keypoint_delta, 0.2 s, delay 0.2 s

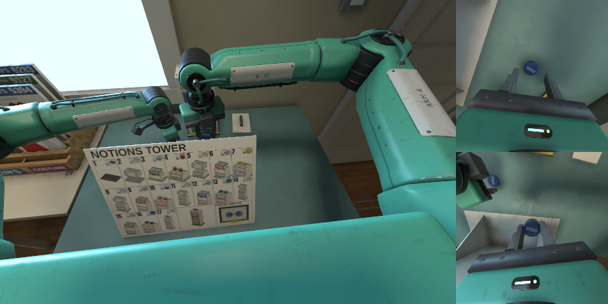R -68 399 352, 0 100 2, 93 0 37, 34. L -216 532 418, 0 100 -1, -50 1 87, 55. Base. Head -6 54. Camera 586, 0 81 58, 100 0 0

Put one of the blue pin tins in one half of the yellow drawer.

R494401582523501477477501520 L501503499499499501500500501 B500500500 E500500
